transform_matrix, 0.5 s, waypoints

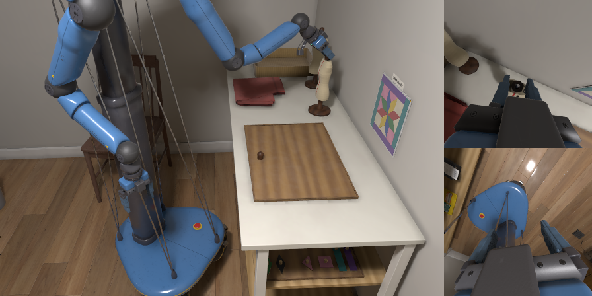R 92 -216 772, 0 0 -100, -27 -96 0, 94. L 507 683 1093, 50 50 -71, 71 -70 0, 35. Base. Camera 839 -885 1683, -41 70 -58, 88 48 -3
right matrix: 0.964 -0.268 -0.001 0.092 -0.268 -0.964 0.001 -0.216 -0.001 0.000 -1.000 0.772; gripper: 0.094
left matrix: 0.494 0.713 0.497 0.507 0.505 -0.701 0.504 0.683 0.708 0.002 -0.707 1.093; gripper: 0.035
base: 0.000 0.000 0.000

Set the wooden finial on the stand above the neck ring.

left matrix: 0.498 0.707 0.502 0.491 0.500 -0.707 0.500 0.655 0.708 0.002 -0.706 1.104
